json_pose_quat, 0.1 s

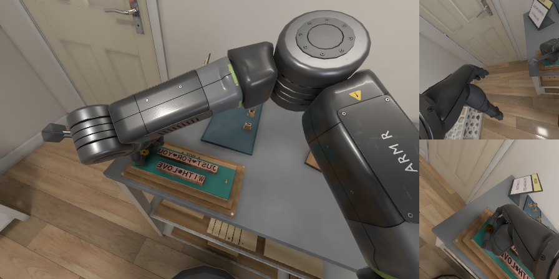R 492 85 28, 0 0 -100, 97 -25 0, 10, tips 17 29 107, 19 63 108, 7 45 63, -11 43 56, -22 42 51. L 385 334 276, 0 0 -100, -100 0 0, 96, tips 15 12 123, 21 -106 124, 4 -106 125, -13 -107 122, -28 -104 102. Base. Head -12 35. Camera 198 -16 405, 64 -17 -75, -20 -98 5
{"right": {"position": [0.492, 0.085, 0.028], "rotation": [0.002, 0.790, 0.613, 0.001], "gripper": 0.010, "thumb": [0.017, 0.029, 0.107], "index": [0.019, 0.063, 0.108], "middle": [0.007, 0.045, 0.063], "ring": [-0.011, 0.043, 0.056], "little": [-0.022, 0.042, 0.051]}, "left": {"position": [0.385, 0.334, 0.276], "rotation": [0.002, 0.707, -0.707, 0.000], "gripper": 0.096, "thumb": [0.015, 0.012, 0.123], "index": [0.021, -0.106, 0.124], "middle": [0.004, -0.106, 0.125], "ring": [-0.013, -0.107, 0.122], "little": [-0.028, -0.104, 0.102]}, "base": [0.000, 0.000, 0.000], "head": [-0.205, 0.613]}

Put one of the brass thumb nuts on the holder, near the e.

{"right": {"rotation": [0.002, 0.790, 0.613, 0.000], "gripper": 0.000, "thumb": [0.017, 0.033, 0.104], "index": [0.020, 0.055, 0.105]}, "head": [-0.202, 0.611]}
